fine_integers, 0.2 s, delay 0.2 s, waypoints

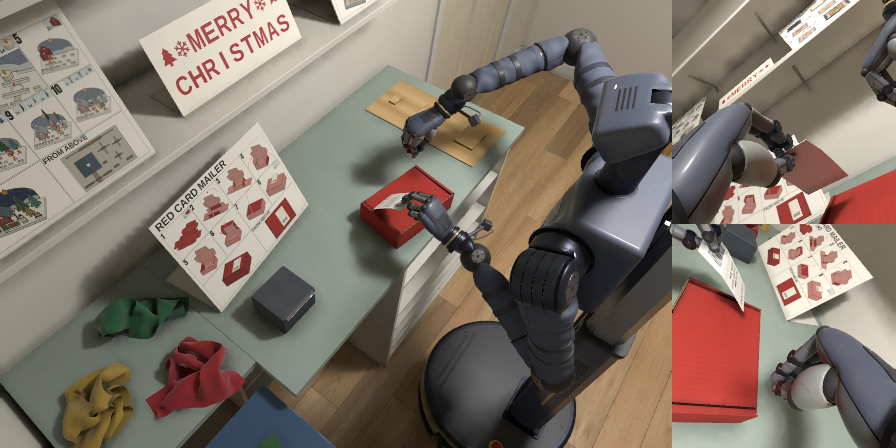R 539 -119 1007, 7 12 -99, 52 84 14, 0, tips 15 41 124, 22 51 126, 4 49 125, -13 51 122, -27 52 109. L 444 69 1029, 93 -7 -37, -37 3 -93, 0, tips 15 -43 123, 24 -53 125, 6 -54 125, -10 -43 56, -22 -41 51. Base. Camera 82 852 2033, 37 -48 -79, -79 -61 0
53897,-11902,100672,8424,29786,2146,0,1466,4150,12397,2155,5106,12587,378,4916,12477,-1281,5122,12179,-2711,5243,10939,44427,6946,102864,-14372,15506,-10466,0,1492,-4277,12309,2351,-5295,12454,642,-5377,12454,-1010,-4272,5614,-2167,-4145,5059,0,0,0

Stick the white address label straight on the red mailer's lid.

53880,-11950,100576,8472,29786,2121,0,1544,4535,12297,2155,4881,12436,384,4862,12450,-1281,5189,12178,-2751,5326,10939,45460,2271,102122,-13917,16109,-10872,49,1674,-5506,11807,2182,-4553,12130,596,-4734,12103,-953,-4141,5650,-2091,-4051,5145,-33,3,-2
